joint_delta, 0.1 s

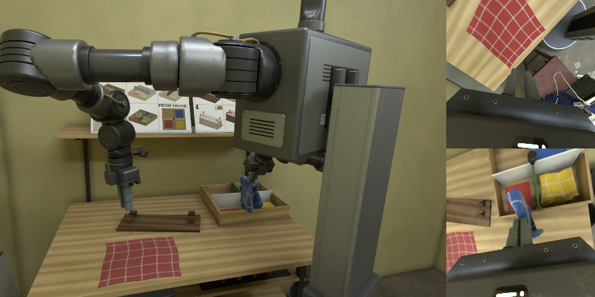R joints 2 30 -40 135 -4 -101 77, 381 -223 215, 46 -12 -88, -42 -90 -10, 3. L joints 91 55 -116 123 -63 -11 66, 397 326 256, 0 -10 -99, -100 -2 0, 16. Torso joints 932. Base. Camera -350 705 614, 68 -70 -22, -71 -70 4

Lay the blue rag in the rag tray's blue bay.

R510528497496458504651497 L500500500500500500500500 B500500500
